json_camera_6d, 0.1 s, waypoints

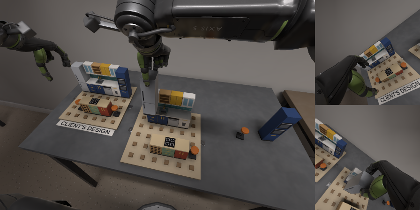R -24 -91 431, -1 68 73, 22 -71 67, 43, tips 15 16 124, 24 74 125, 6 74 126, -10 43 56, -22 42 51. L -364 -128 502, 1 68 73, -19 72 -67, 75, tips 15 -2 124, 24 -92 125, 6 -92 125, -10 -40 66, -21 -40 59. Base. Head 12 47. Camera 575, 0 -68 -73
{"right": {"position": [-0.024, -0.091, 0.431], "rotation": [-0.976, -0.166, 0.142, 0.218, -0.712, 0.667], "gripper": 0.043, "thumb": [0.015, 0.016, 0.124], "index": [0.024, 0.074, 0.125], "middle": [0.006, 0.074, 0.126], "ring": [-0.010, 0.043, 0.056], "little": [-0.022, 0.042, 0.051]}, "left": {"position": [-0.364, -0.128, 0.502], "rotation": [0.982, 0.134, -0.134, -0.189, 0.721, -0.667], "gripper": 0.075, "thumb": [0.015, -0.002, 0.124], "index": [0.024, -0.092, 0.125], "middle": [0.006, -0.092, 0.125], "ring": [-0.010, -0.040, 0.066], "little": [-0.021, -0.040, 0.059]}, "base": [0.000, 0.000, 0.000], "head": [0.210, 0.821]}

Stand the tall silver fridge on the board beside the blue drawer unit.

{"right": {"position": [-0.081, -0.092, 0.474], "rotation": [-0.986, -0.123, 0.108, 0.164, -0.720, 0.674], "gripper": 0.028, "thumb": [0.017, 0.038, 0.120], "index": [0.023, 0.064, 0.123], "middle": [0.006, 0.061, 0.122], "ring": [-0.010, 0.043, 0.055], "little": [-0.021, 0.041, 0.051]}, "left": {"position": [-0.364, -0.128, 0.502], "rotation": [0.982, 0.134, -0.134, -0.189, 0.721, -0.667], "gripper": 0.075, "thumb": [0.015, -0.002, 0.124], "index": [0.024, -0.092, 0.125], "middle": [0.006, -0.092, 0.125], "ring": [-0.010, -0.040, 0.066], "little": [-0.021, -0.040, 0.059]}, "base": [0.000, 0.000, 0.000], "head": [0.204, 0.820]}
